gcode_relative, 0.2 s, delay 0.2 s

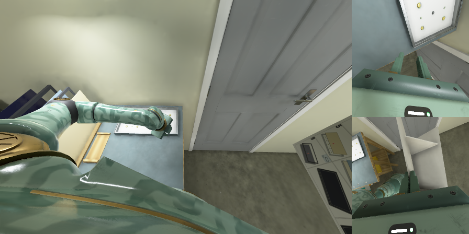R 323 -462 458, 39 19 -90, 26 -96 -9, 3. L 390 198 131, 37 -10 -92, 91 -18 38, 34. Base. Head 22 51. Camera 87 29 679, 58 23 -78, 37 -93 0

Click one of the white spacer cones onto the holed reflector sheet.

T1 G91 G1 X0.0 Y0.0 Z0.0 A0.0 B0.0 C0.0 S0.2
T2 G91 G1 X-39.6 Y22.7 Z3.9 A-0.9 B3.5 C-7.2 S31.3
